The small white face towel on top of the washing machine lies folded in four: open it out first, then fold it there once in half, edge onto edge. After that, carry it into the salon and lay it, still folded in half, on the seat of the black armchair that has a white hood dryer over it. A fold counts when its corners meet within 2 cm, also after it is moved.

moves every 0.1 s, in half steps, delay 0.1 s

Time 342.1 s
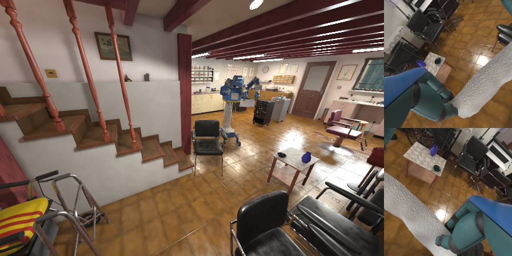C522 R720596803496594533511533406002t516529625i517547624m504546625e661527867 L771596810496594533488466593002t513465625i522449626m502447626e795518890

B538505493
B545505492
B552506490
B558507489
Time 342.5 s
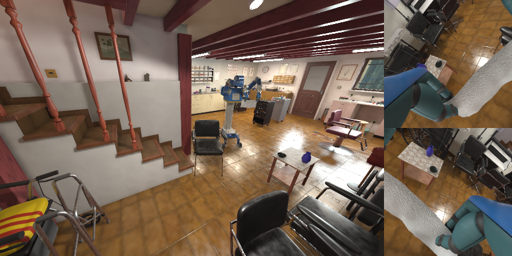C522 R721597786496594534509534406002t516529625i517547624m504546625e663528850 L772597791496594534490466593002t513465625i522449626m502447626e798518871

B563507488
B567508487
B570508487
B573509486
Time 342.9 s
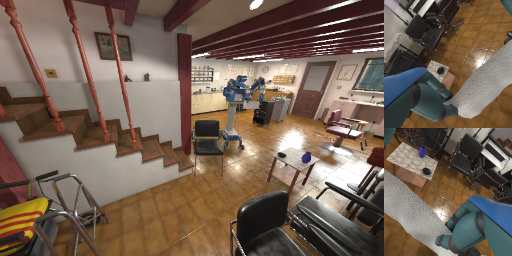C522 R721597761498594534506534406002t516529625i517547624m504546625e666528826 L772597764497594534494466594002t513465625i522449626m502447626e801518841

B573508486
B573509486
B572508487
B571508487
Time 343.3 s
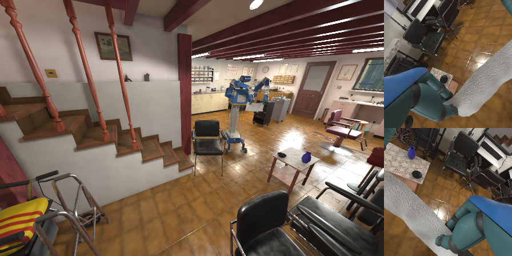C522 R720597730499594534502534406002t516529625i517547624m504546625e667527798 L771598732499594534497466594002t513465625i522449626m502447626e803518809

B568508488
B563508488
B558507489
B552506490
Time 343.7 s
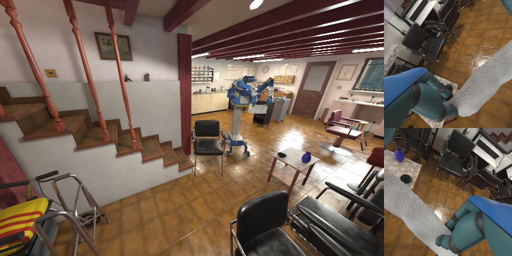C522 R718597703500594534499534406002t516529625i517547624m504546625e668527774 L770598703500594534501466594002t513465625i522449626m502447626e804518780

B545505492
B538505493
B530504494
B522503495
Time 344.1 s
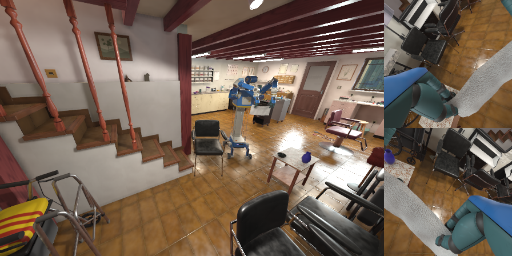C522 R717597686501594534497534406002t516529625i517547624m504546625e668527759 L768598684501594534503466594002t513465625i522449626m502447626e804518762

B513501498
hold
hold
hold
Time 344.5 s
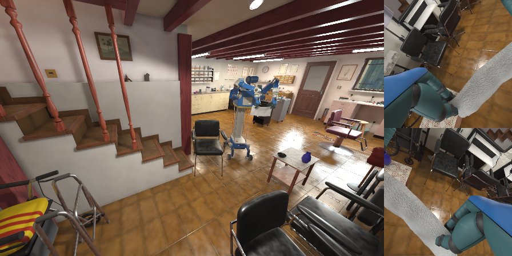C522 R716597681501594534496534406002t516529625i517547624m504546625e668527756 L767598679501594534503466594002t513465625i522449626m502447626e804518758

hold
hold
hold
hold
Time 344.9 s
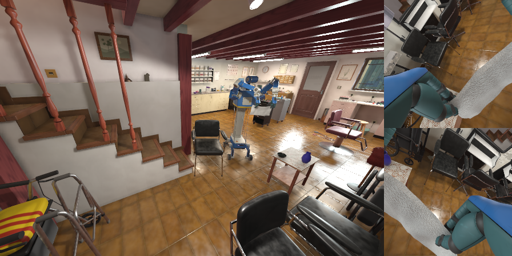C522 R716597682501594534496534406002t516529625i517547624m504546625e668527756 L767597680501594534503466594002t513465625i522449626m502447626e804518758

hold
hold
hold
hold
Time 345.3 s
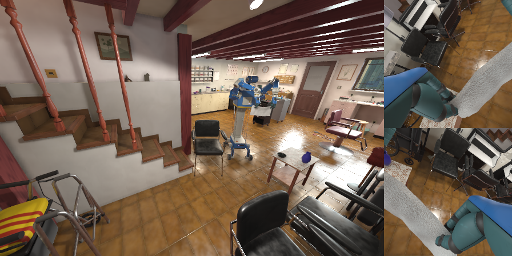C522 R716597682501594534496534406002t516529625i517547624m504546625e668527756 L767597680501594534503466594002t513465625i522449626m502447626e804518758

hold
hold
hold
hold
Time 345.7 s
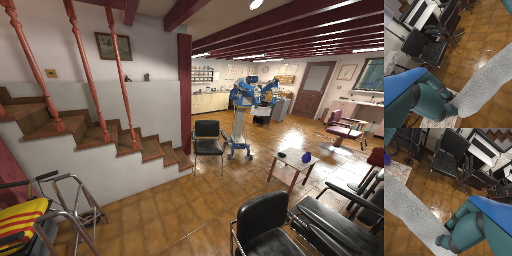C522 R716597682501594534496534406002t516529625i517547624m504546625e668527756 L767597680501594534503466594002t513465625i522449626m502447626e804518758

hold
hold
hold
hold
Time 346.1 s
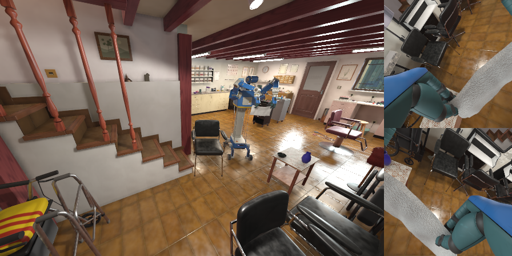C522 R716597682501594534496534406002t516529625i517547624m504546625e668527756 L767597680501594534503466594002t513465625i522449626m502447626e804518758

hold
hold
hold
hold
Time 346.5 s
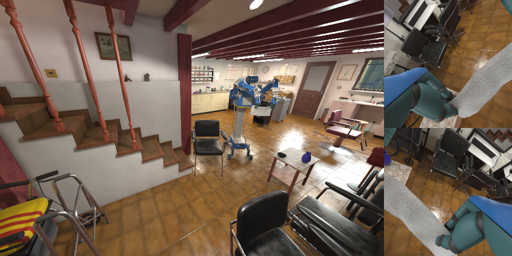C522 R716597682501594534496534406002t516529625i517547624m504546625e668527756 L767597680501594534503466594002t513465625i522449626m502447626e804518758

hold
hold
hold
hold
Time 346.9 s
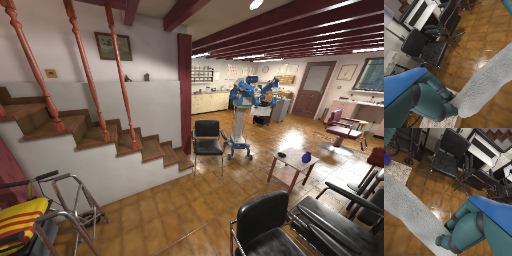C522 R716597682501594534496534406002t516529625i517547624m504546625e668527756 L767597680501594534503466594002t513465625i522449626m502447626e804518758

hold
B503500500
B508500499
B514499499
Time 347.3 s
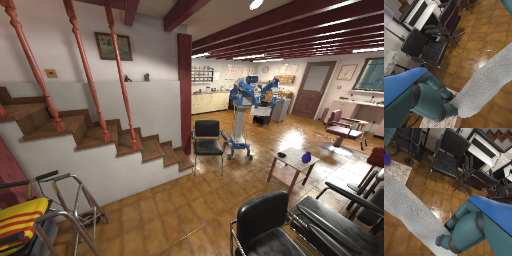C522 R716597681501594534496534406002t516529625i517547624m504546625e667527755 L767597679501594534503466594002t513465625i522449626m502447626e803518757

B518499499
B523499498
B527499498
B532499498
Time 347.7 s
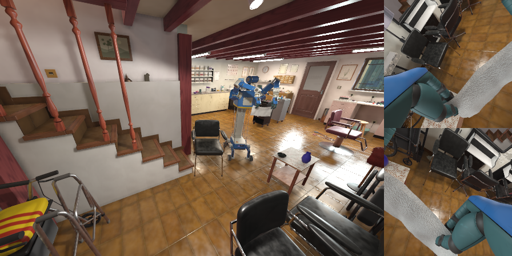C522 R714597673501594534496534406002t516529625i517547624m504546625e666528746 L766597671501594534504466594002t513465625i522449626m502447626e802518747

B536499497
B541499497
B546498497
B550498496
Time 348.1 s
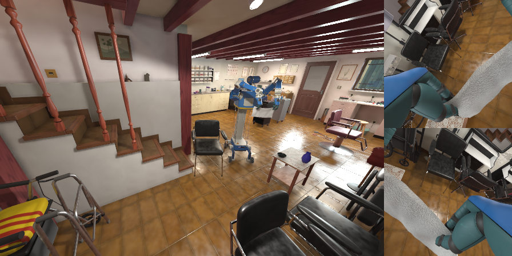C522 R712597658502594534495534406002t516529625i517547624m504546625e664528730 L763597656501594534505466594002t513465625i522449626m502447626e800518730

B553498496
B556498496
B560497495
B563497495
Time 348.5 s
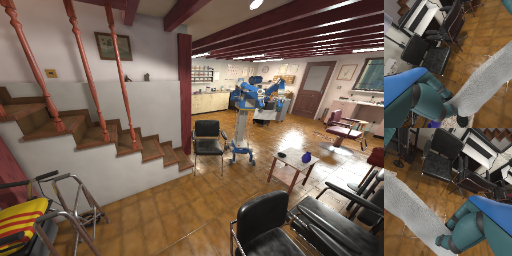C522 R708597636502594534494534406002t516529625i517547624m504546625e661528708 L759597633502594534506466594002t513465625i522449626m502447626e797518707

B566497495
B569497495
B571497494
B573497494
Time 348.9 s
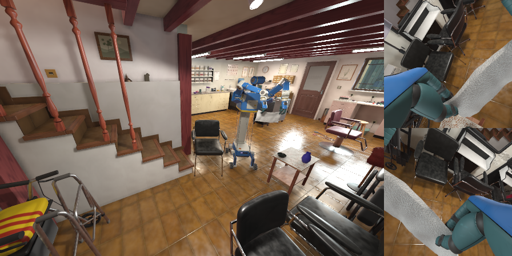C522 R703597609502594534493534406002t516529625i517547624m504546625e657528681 L754597605502594534507466594002t513465625i522449626m502447626e793518678

B575497494
B577497495
B578497494
B578497494
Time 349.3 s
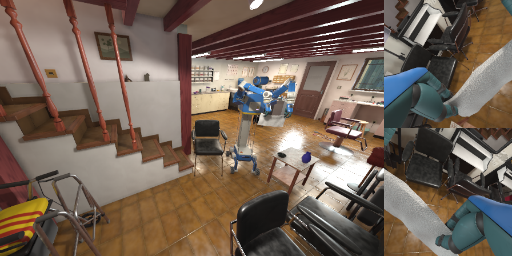C522 R696597578503594534491534406002t516529625i517547624m504546625e652527651 L747597574503594534509466594002t513465625i522449626m502447626e787518646

B578497494
B580497494
B579496494
B580496494
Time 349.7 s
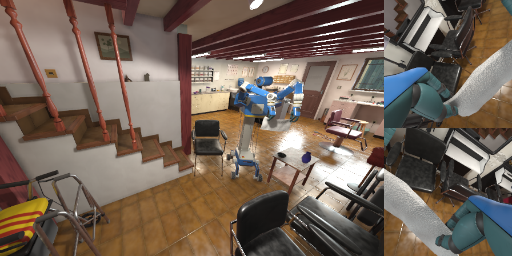C522 R689597547504594534489534407002t516529625i517547624m504546625e646527620 L740597541503594534510466593002t513465625i522449626m502447626e781518612

B578497494
B577497494
B576497494
B575497495
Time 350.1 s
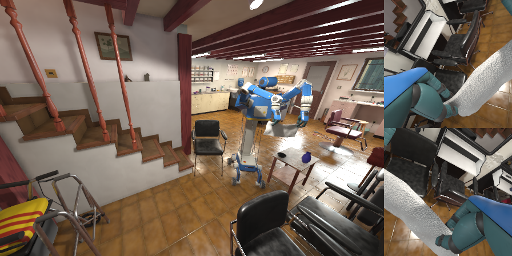C522 R681597515504594534488534407002t516529625i517547624m504546625e639527590 L732597508504594534512466593002t513465625i522449626m502447626e775518580

B573497495
B571497494
B567497494
B565497495
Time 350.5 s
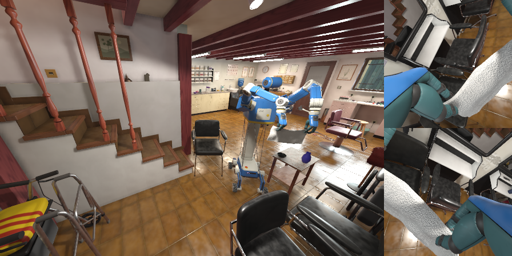C522 R674597486505594534486534407002t516529625i517547624m504546625e633527562 L724598479505594534513466593002t514465625i522449626m502447626e768518550

B563497496
B559498496
B556498496
B552498496
